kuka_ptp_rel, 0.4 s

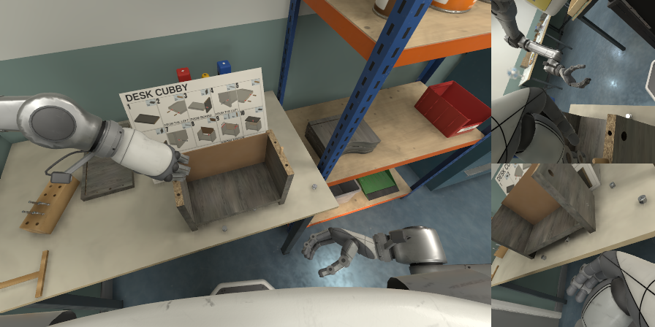R joints 6 82 -82 128 11 12 109, 224 -194 864, -45 84 -29, 84 29 -45, 46, tips 14 20 134, 25 82 135, 6 82 135, -12 83 131. L joints 78 79 -95 130 -68 27 100, 408 127 1043, 38 -19 -91, 46 89 0, 3, tips 16 -37 134, 17 -64 136, 6 -47 81, -11 -44 71. Torso joints 794. Base. Head -5 56. Camera 124 -7 1480, 56 -5 -83, -9 -100 0

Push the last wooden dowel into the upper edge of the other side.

R: GRIP(46.1)
L: PTP_REL {A1 -1.70, A2 -0.98, A3 -0.74, A4 -0.93, A5 -1.30, A6 -1.22, A7 -0.75}
